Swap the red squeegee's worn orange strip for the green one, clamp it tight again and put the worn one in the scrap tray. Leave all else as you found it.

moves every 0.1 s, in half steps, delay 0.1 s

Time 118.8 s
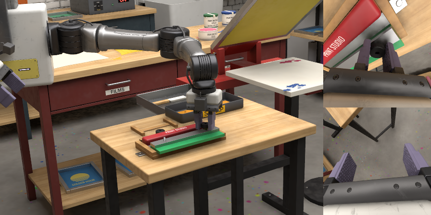C518 R391608608563577505497509400094e288606615 L522645621500600500592500461026e505596701

L503500501500612500500e501492502
L503500501500612500500
L504500501500612500500
L504500499500612500500
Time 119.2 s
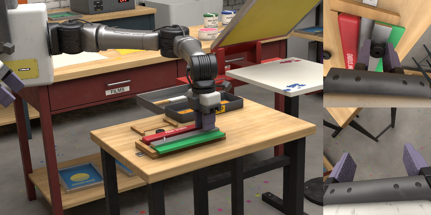C518 R391608608563577505497509400094e288607615 L522645621500600500534500406026e505595701

L504500499500612500500
L504500499500614500500
L504500499500612500500
L504500499499614498500
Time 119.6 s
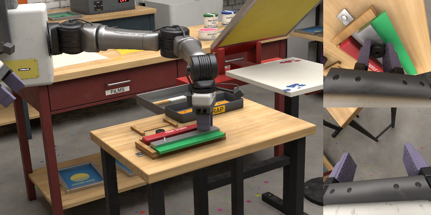C518 R391608608563577505497509400094e288606615 L522645621499600500454500411026e505595701

L503500497499614498500
L503500497500614500500
L502500495500612500500e499496496
L501500496499612498500
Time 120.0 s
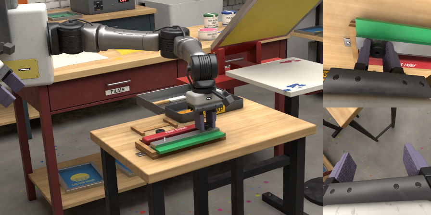C518 R391608608563577505497509400094e288606615 L523645622499600500403499475026e505595701

L501500496499612498500
L501500496500614500500
L501500496500614500500
L499500496499614498500
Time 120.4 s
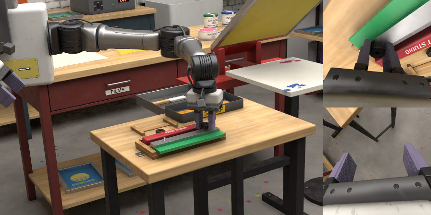C518 R391608608563577505497509400094e288606615 L523645622500600500416500555026e505596701

L499500496500612500500
L497500497500612500500e500496500
L497500497500614500500
L497500499500612500500
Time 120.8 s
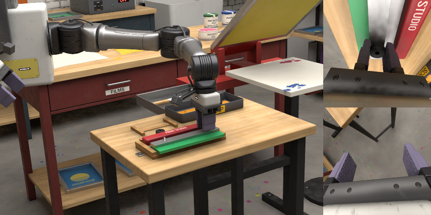C518 R391608608563577505497509400094e288607615 L523645621500600500484500599026e505595701

L497500499500612500500
L499500498500612500500
L500500500500612500500
L500500500500604500510e501492502
